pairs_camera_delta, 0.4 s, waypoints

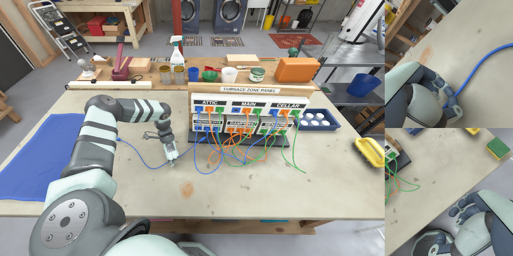R 496 140 315, -78 20 59, 62 24 74, 20, tips 14 17 90, 14 62 92, 5 37 62, -8 34 56. L -102 162 760, -1 66 75, -42 -69 60, 0, tips 14 -31 91, 16 -43 92, 6 -38 52, -8 -36 47. Base. Head 31 49. Camera 678, 0 -66 -75

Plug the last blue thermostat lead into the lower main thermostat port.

R: position x=+0 y=+0 z=+0 rotation rx=+0.3 ry=+0.5 rz=-0.1 grip=-1 thumb thumb_x=+0 thumb_y=+0 thumb_z=+0 index index_x=+0 index_y=+0 index_z=+0 middle middle_x=+0 middle_y=+0 middle_z=-1 ring ring_x=+0 ring_y=+0 ring_z=-1 | L: position x=-9 y=+1 z=-8 rotation rx=+0.5 ry=+0.6 rz=+0.3 thumb thumb_x=+3 thumb_y=-17 thumb_z=-10 index index_x=+4 index_y=+15 index_z=-12 middle middle_x=+0 middle_y=+0 middle_z=+1 ring ring_x=+0 ring_y=+2 ring_z=+1 | base forward=+0 left=+0 turn_left=-0.1 | head pan=-0.1 tilt=+0.0
